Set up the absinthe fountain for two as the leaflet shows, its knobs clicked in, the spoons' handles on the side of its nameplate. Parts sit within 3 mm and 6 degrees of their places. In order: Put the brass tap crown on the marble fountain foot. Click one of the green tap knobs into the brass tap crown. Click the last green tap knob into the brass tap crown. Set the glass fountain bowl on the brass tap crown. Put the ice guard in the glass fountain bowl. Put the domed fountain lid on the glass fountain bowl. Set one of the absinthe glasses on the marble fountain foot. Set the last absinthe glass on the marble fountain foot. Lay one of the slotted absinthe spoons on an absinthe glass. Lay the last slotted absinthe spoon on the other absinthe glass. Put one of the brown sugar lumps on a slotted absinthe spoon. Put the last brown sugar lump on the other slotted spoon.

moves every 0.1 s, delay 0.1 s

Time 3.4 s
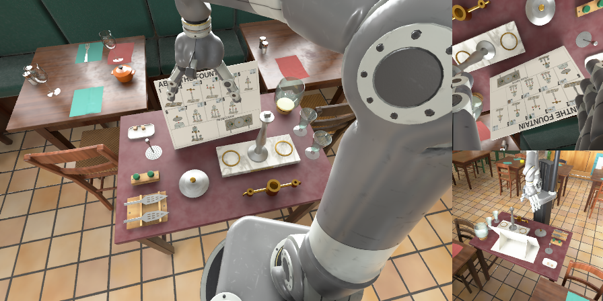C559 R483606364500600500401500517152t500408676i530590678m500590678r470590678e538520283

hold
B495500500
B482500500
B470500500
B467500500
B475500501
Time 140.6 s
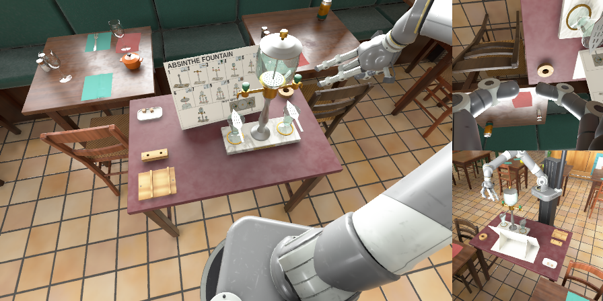C559 R609627409492594532400494493021t500477658i530625657m500521661r470625657e595539293

R468459510497517500500
R465460507497517500500e473489505
R463462504497517500500
R461464501498517500500
R460465499498516500500
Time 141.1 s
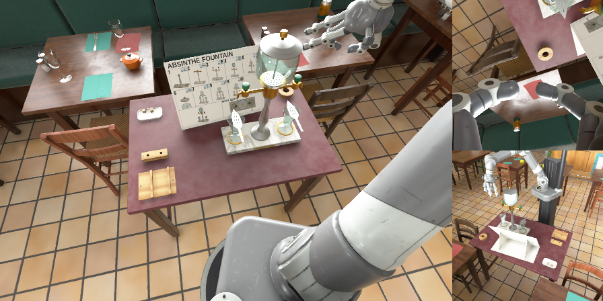C559 R591604414502596528404494526021t500477658i530625657m500521661r470625657e578531296

R459466497498516501500
R458468496498516501500
R459468495499515500500
R458469493500514500500
R460470491500514500500
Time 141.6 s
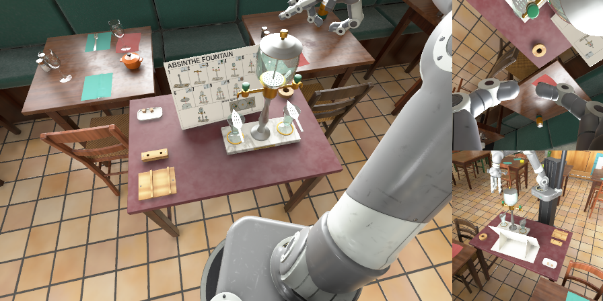C559 R569585412510597524417495555021t500477658i530625657m500521661r470625657e564527296

R467474492500512500500
R475479495500509500500
R485484498
R494488501
R498494502499500500500
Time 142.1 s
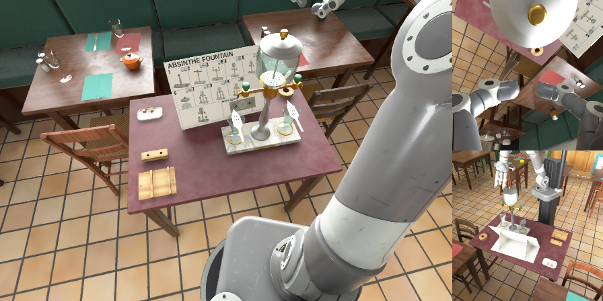C559 R553571408514596523429494570021t500477658i530625657m500521661r470625657e556525297

R500498501
R500500500500500500500
hold
hold
B500500501
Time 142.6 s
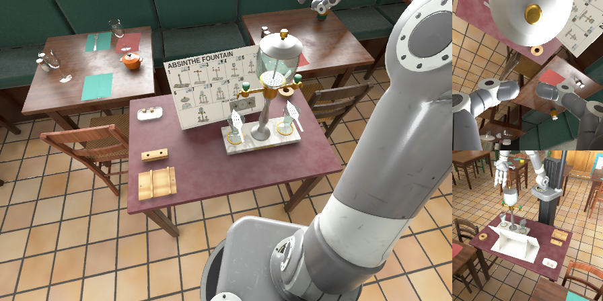C559 R552570408515596522429495570021t500477658i530625657m500521661r470625657e556526298

B500500508
B500500521
R498499500 B500500535
B500500548
B500500559
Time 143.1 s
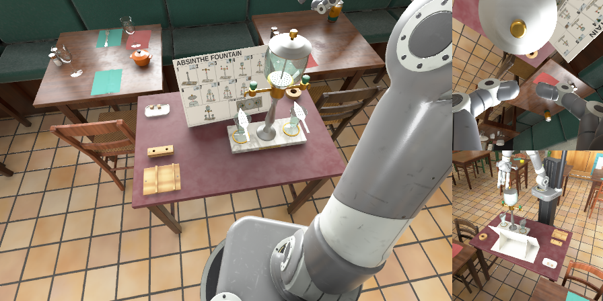C559 R552570408514596522429494570021t500477658i530625657m500521661r470625657e555526298

R499500500 B500500566
B500500569
B500500570
B500500567
B500500561
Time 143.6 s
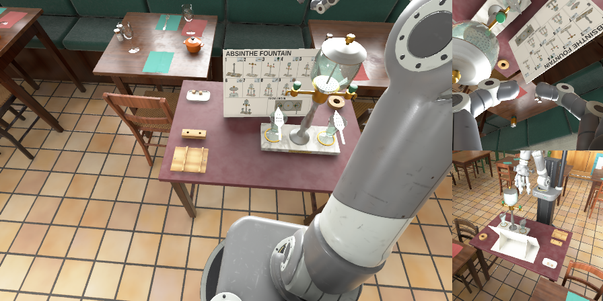C559 R552570408514596522429495570021t500477658i530625657m500521661r470625657e556526298

B500500552
B500500541
B500500527
R502500500 B500500513
R503500500 B506500506
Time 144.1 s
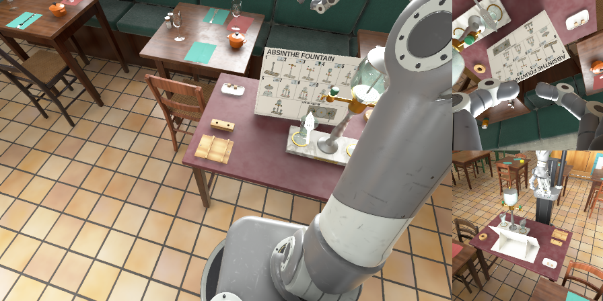C559 R552570408515596522429495570021t500477658i530625657m500521661r470625657e556526298

B519500510
B533501519
B545501526
R498501501 B552501529
B555502532
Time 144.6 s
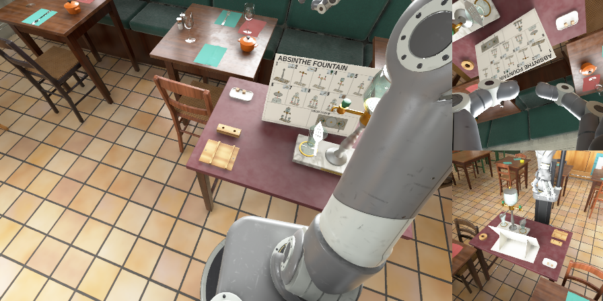C559 R552570409514596522429494570021t500477658i530625657m500521661r470625657e556526298

B553502533
B547501527
B536501520
B522500513
R500498498
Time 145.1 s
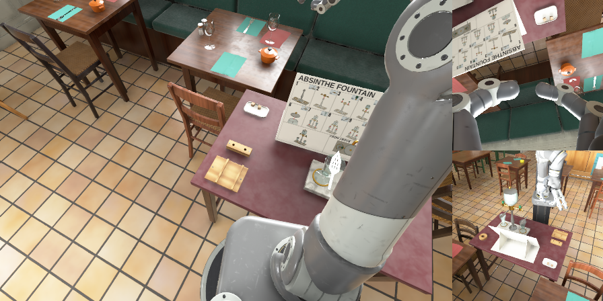C559 R552570408515596522429495570021t500477658i530625657m500521661r470625657e555526297

hold
hold
hold
R497499505
R495499507500502500500
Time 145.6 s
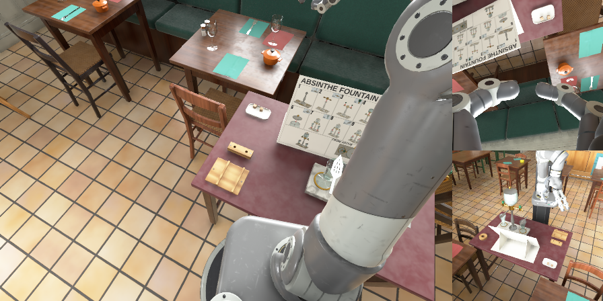C559 R552570408515596522429495570021t500477658i530625657m500521661r470625657e556526298

R493511510501504499500
R490526513501506498500
R488538515501509498500
R486547517502511498500
R487551516503512497500
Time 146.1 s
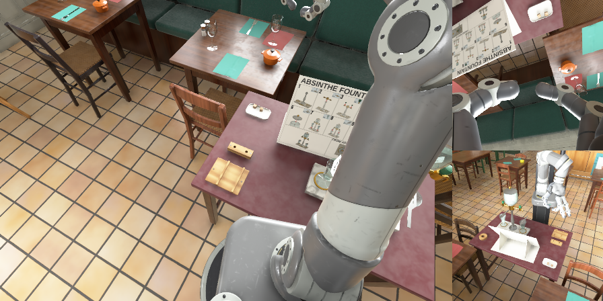C559 R547579415519596521436495577021t500477658i530625657m500521661r470625657e554529304

R487551514502512497500
R487551513502513497500
R489552514502513497500
R489552513502513497500e493519525
R490553511502514497500e492522526
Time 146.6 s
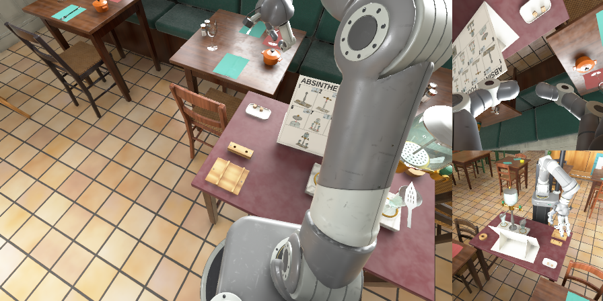C559 R541608423529594518457496590021t500477658i530625657m500521661r470625657e549536316

R490553511502514496500e488525527
R490553511501514496500
R491553510501514496500
R493554509501514496500
R494553508501513496500
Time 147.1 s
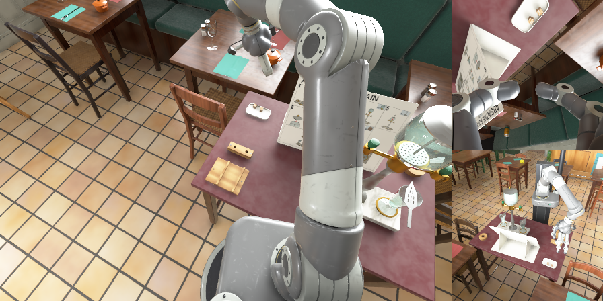C559 R536635428539591511481496598021t500477658i530625657m500521661r470625657e542552332

R495554508501513497500
R496554508500512497500
R498554507500512497500e488548522
R500554506500511497500e490550519
R503553505500509497500e490550515
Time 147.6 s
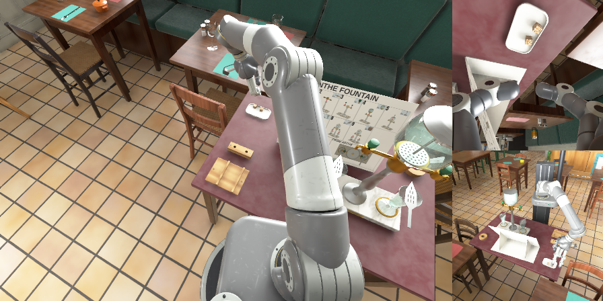C559 R533668433547588499510496599021t500477658i530625657m500521661r470625657e532576345

R507549503500506498500
R511542501501504499500
R511529500
R509518499
R505508499
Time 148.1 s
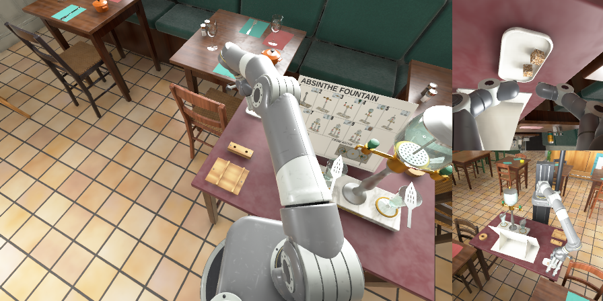C559 R537693434550586493521496598021t500477658i530625657m500521661r470625657e530597351

hold
hold
hold
R501502501500499500500
R502505501500497500500
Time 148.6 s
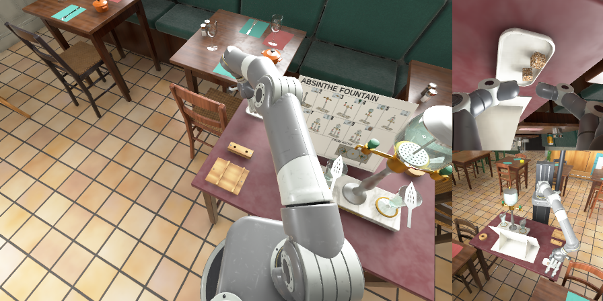C559 R538695434550587493521495598021t500477658i530625657m500521661r470625657e531597351

R503508500500497500500
R504508500500498500500
R504508499
R504507499
R503504500
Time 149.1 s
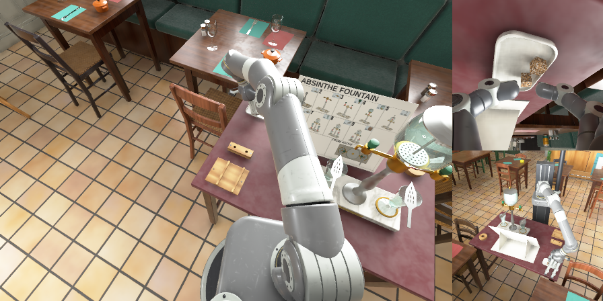C559 R540699434550586495517496598021t500477658i530625657m500521661r470625657e532598351

hold
R500500500
hold
Rt500504500m500495499
Rt500505500m500494499
Rt500505500
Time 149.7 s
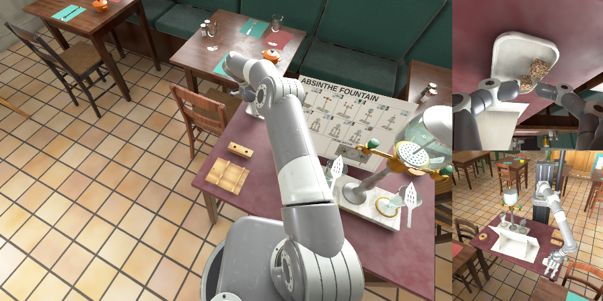C559 R541700434550586495517496598017t500478658i530625657m500519660r470625657e532599351

Rt500504500m500495500
Rt500503500m500495500
Rt500499500m500499500
Rt500500499i500498502m500498498r500497502
Rt500501498i500494505m500497497r500493506
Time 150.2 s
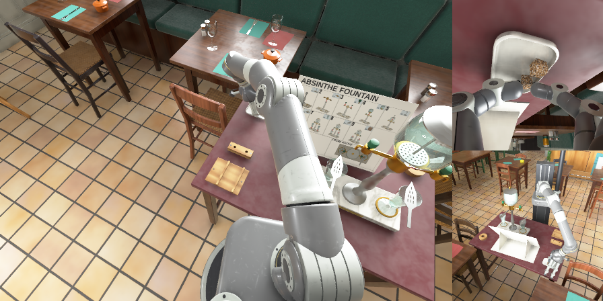C559 R541700434550586495517496598009t500481658i530625657m500514660r470625657e532599351

R500499500t500503498i500493506m500496498r500493506
R500491500i500492506r500492506
R500483499t500502500i500492506m500498500r500492506
R499479496
R498479490i500495503r500495503
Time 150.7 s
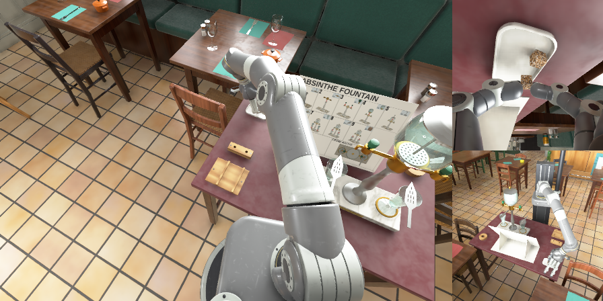C559 R541695433550586495517495598009t500482658i530614665m500514660r470613666e533596351

R495478480500501500500t500502499m500497499
R492478468500502500500e509458488
R491477460499502500500
R493477455499503500500
R494477453499503500500i500499501m500496498
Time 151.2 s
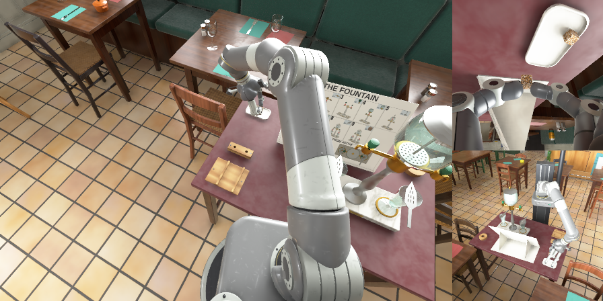C559 R537683418550587495519495598009t500482658i530610668m500514660r470609668e536575345

R496478452499503500500t500503499i500498501r500499501
R499479452499504500500i500496503m500495498r500497502e510463476
R502480452499504500500t500503498i500495503m500494497r500495503
R506480452498504500500i500494504r500494504
R509481452498504500500i500495503r500495503
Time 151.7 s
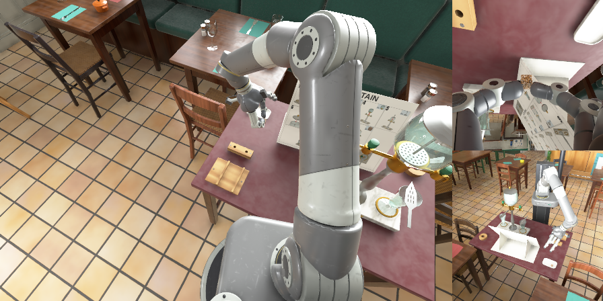C559 R537671391550587492524494597008t500482658i530606671m500514660r470606670e541551331

R514482454499504500500i500496502r500496502
R519482455499504500500
R523483456499504500500
R528485459499504500500
R533487462499504500500
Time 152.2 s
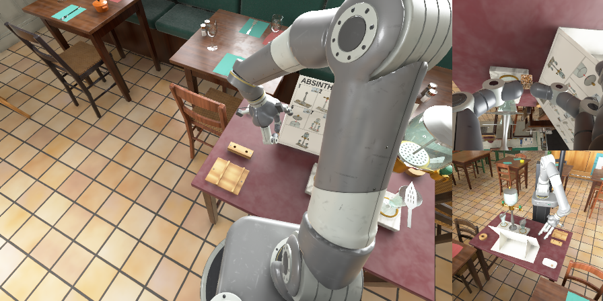C559 R547661366549587489531494595008t500482658i530601673m500514660r470601673e546534313

R536489465499504500500i500499501r500499501e512482469
R540491468499504500500m500495498
R543492471499504500500t500502499i500503498m500496498r500503499
R545494475499504500500i500506497r500506497
R546496478499503500500t500503499
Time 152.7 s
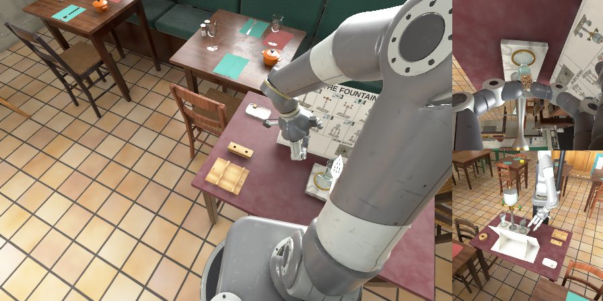C559 R569656348548587485537495593008t500482658i530602673m500514660r470602673e552524294

R546499481499502500500i500503498m500495498r500502498
R543501484500502499500i500499500m500494497
R534506488500502499500t500504498i500498501r500497501
R525509491i500496502r500497502
R517510493i500496502r500496502
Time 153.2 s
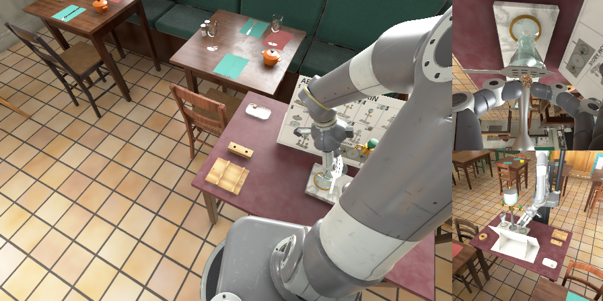C559 R592657339547587483541496591008t500482658i530605671m500513660r470604671e556522288

R511509494t500503499i500498501m500496498r500499501
R505506497t500502499i500502499r500502499
Ri500505497r500505497
Ri500506497r500506497
Ri500505497r500505497
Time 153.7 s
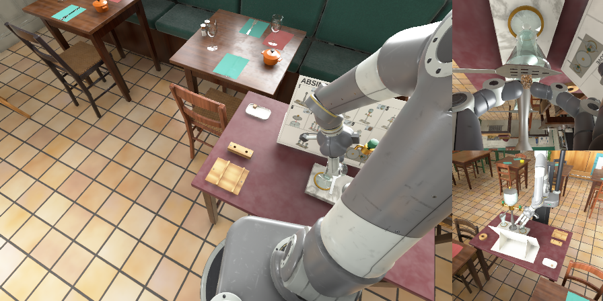C559 R596661337547586483541496591008t500482658i530605671m500513660r470605671e558522289

R500500500
R500503500
R500505500
R501505501i500501499r500501499
R500503501
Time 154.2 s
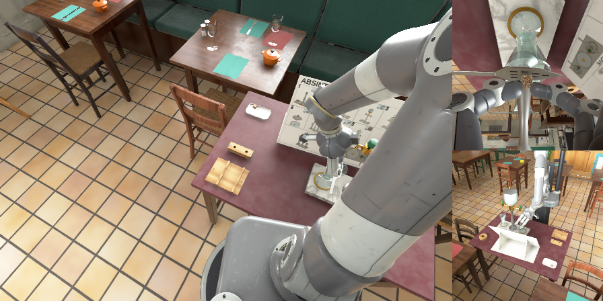C559 R596662337547586483541496591008t500482658i530609669m500513660r470609669e558523290

R500502500
hold
hold
Rm500497498
Rt500501500m500499500
Rt500499500m500501500
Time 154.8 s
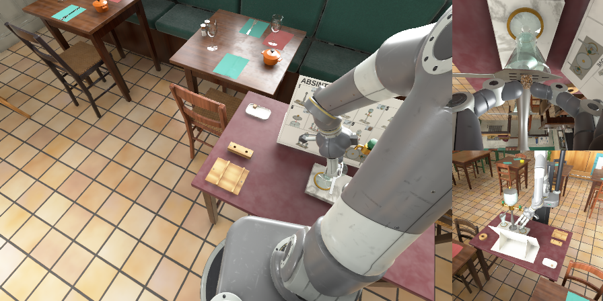C559 R596663338547586483541496591008t500482658i530610668m500513660r470610668e559523291

Rt500497500m500502500
Rt500496500m500504500
Rt500495500i500501499m500506500r500501499
Ri500508495m500506500r500508495
Ri500510493r500510493
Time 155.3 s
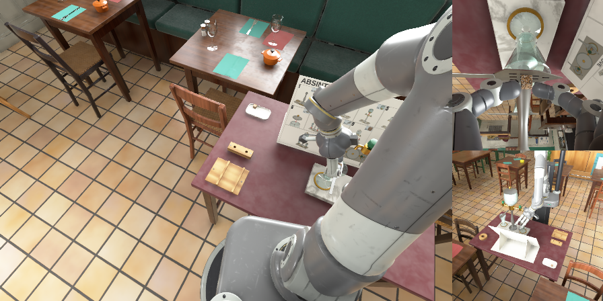C559 R596663337547586483541496591015t500478658i530610668m500517660r470610668e559523291

Ri500510493r500510493
Ri500508494r500508494
R499498500
R496492502
R492485503t500501500i500501499r500501499
